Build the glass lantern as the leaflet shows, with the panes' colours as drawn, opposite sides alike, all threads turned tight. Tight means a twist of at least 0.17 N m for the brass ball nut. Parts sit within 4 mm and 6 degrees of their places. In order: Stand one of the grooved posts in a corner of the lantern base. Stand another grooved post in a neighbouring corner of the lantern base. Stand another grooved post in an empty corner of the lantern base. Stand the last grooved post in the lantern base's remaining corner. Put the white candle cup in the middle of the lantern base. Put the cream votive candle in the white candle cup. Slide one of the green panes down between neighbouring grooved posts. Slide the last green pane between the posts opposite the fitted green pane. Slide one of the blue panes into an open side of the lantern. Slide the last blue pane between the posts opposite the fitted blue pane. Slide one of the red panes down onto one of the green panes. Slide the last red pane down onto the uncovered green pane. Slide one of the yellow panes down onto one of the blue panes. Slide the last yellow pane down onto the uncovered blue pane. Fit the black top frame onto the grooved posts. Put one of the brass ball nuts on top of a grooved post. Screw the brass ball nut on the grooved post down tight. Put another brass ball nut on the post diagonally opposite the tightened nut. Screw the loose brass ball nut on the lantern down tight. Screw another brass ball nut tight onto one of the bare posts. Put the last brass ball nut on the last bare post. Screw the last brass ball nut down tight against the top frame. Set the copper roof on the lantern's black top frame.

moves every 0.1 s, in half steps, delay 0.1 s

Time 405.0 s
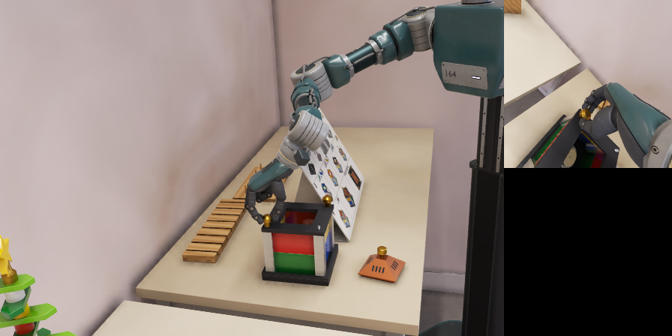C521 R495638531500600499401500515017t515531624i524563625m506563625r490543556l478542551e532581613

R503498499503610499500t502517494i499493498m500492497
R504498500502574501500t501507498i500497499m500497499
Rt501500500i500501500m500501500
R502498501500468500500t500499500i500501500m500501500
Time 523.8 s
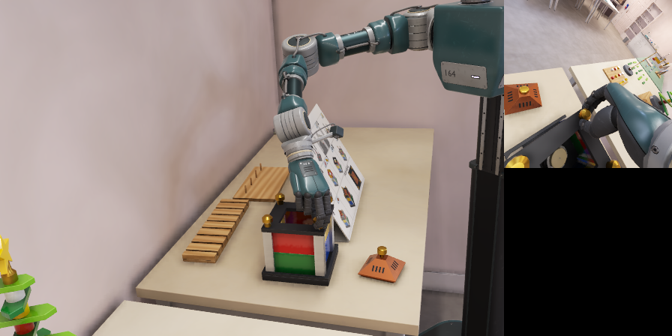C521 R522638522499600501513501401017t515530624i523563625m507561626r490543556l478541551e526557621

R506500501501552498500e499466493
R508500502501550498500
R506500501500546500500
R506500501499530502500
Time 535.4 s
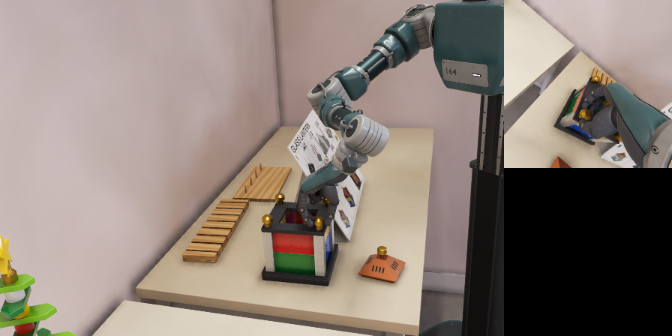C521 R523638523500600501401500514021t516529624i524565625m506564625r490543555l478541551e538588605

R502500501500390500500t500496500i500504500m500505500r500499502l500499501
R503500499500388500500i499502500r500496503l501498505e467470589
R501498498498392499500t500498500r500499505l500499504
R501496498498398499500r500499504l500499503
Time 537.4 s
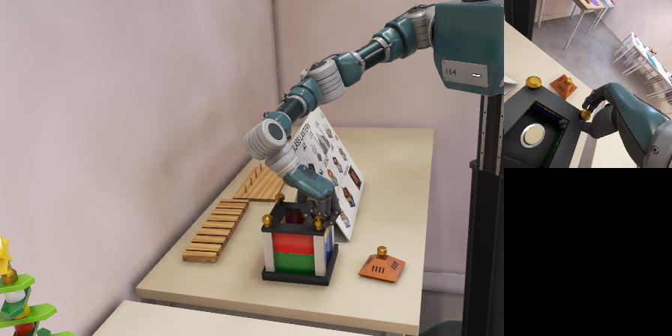C521 R523638522501600500596500472019t514530624i524564625m506563625r490540565l478539559e537576595

R504498500501528503500r500500497
R504498502501568503500t503522493i498489497m500490496r500500497l501500498
R503498504500596500500t503522492i498490497r500500497l500500498
R503498504498604499500r500500497l500500498e473510608
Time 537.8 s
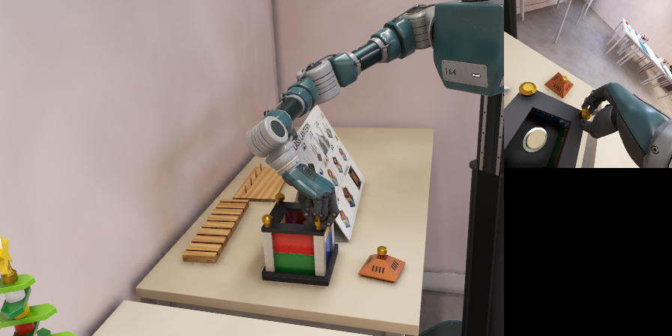C521 R523638522499600501582501443017t514531624i524563625m506562625r490540561l479539556e533579610

R504498502498600499500r500500497l500500498
R504498500498590499500
R504498500500582500500t504521493r500501498l500501498
R504498500500576500500
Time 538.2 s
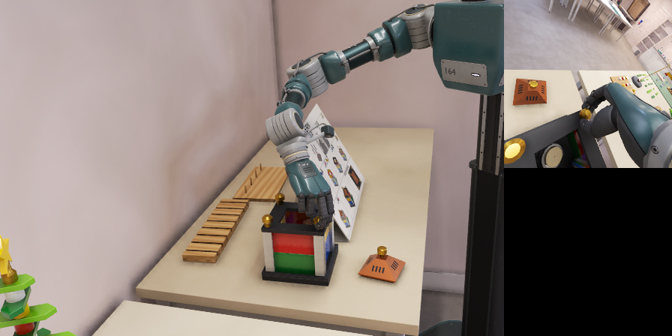C521 R523638523500600501527501404017t514531624i524564625m506562625r490540558l479540553e529577625

R504498500499574502500e498498521
R504498500499574502500r499501499l500501499
R504498500500578500500
R504498500500586500500
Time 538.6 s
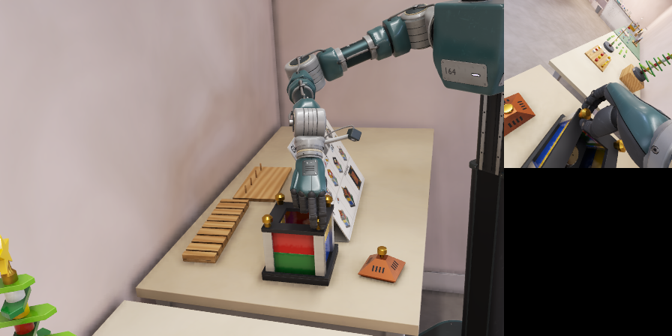C521 R523638523500600501473501404017t514532624i524564625m506562625r490541557l478541552e529578628

R505498498499592502500i498488496r500502499
R504498497499600502500
R504498497500608500500e523530426
R504498497502612501500
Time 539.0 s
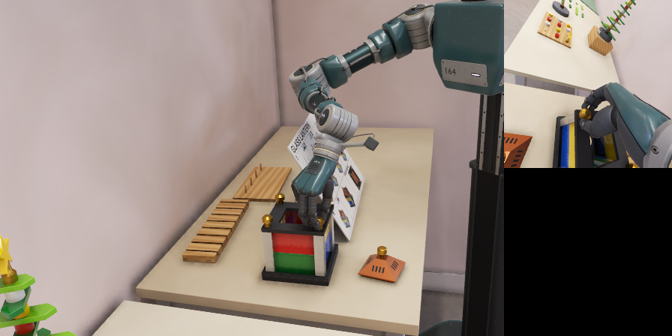C521 R523638523501600500424500435017t515531624i524564625m506562625r490543556l478542551e532584622

R504498497502612501500
R503498499502612501500e545520402
R503498499502602501500t502515495i498492497m500493497
R503498499502564501500t501505499i499498499m500498499
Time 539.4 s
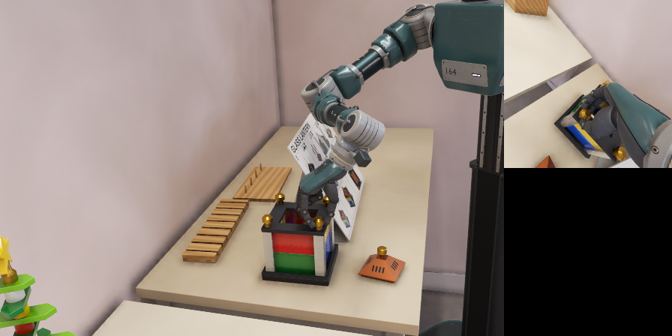C521 R523638523501600500401501511017t515531624i524563625m506562625r490543556l478542551e540590603

R503498499501516503500t500499500i500501500m500501500
R502498501501456503500i500501500m500501500
R500498500500412500500t500498500i500502500m500502500e458482573
R499498502500394500500t500498500i500502500m500502500
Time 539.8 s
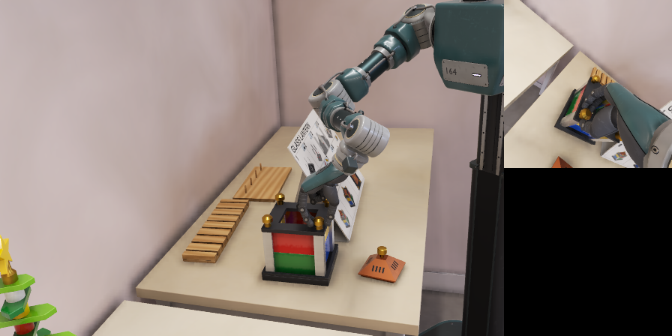C521 R523638523500600501401500515021t514529624i524565625m506564625r490543556l478541551e539589604

R502498501500390500500t500495500i500504500m500504500r500499502l500499501
R502500501500388500500t501495500i500503500r500498504e467472589
R503498499498390499500t501497500r500499503l501498505
R501496498497398501500m500501500r500499506l501499504e477462560
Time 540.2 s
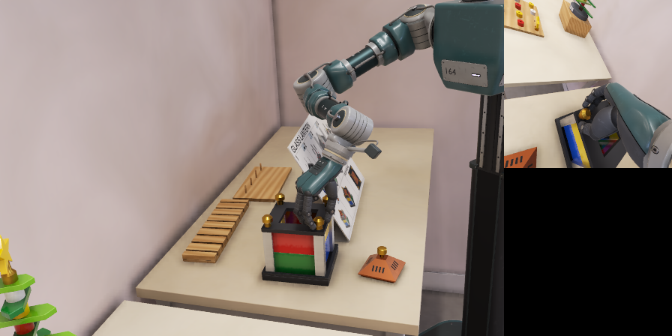C521 R523638523500600502421501439030t515524624i524569625m506568625r490541559l478540552e532584622

R503498499498404499500t500501500e479452541
R501498498498414499500r500499505l500500502
R499498497498422499500r500500502
R500498500498426499500r500500502l500500502
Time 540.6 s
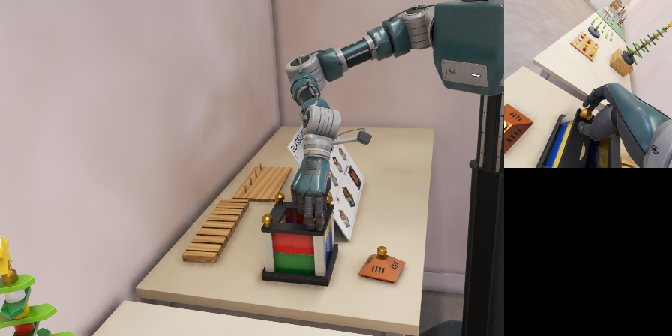C521 R523638523500600501476501403030t515524624i524569625m506569625r490540565l478539557e528576628

R500496500498426499500
R501498498500428500500l500500502
R502498496500426500500t500502500m500499500l501500502
R504498497500418500500t500505500i500496500m500495500
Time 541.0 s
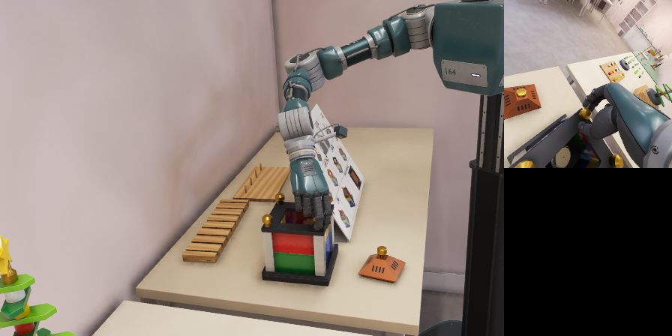C521 R523638523500600501529501404030t515525624i524569625m506569625r490540566l478539559e529577622

R504500497500408500500t500505500
R505500498500400500500t500505500i500496500m500495500e525496396
R505500498500396500500t500504500i500496500m501500500
R503498499499414502500t500499500i500496500m500501500
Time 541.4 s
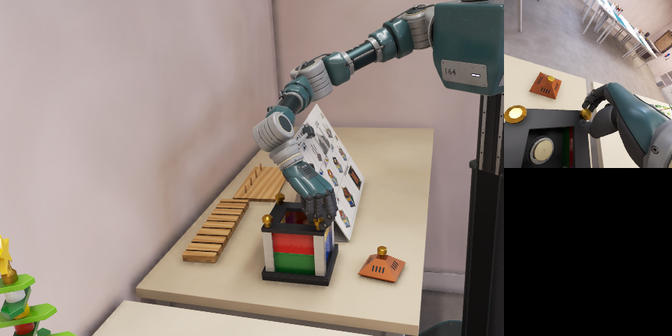C521 R523638523500600501577500437021t515529625i524565625m506564625r490540566l479539560e532578609

R504498500500454500500t500504499i499499500m500498499
Rt500515496i499497499m500493498r500500498l500500498
R501498503501498503500t502522493i498493497m500490496r500500497
Rt502517495m500493498r500500497l501500497
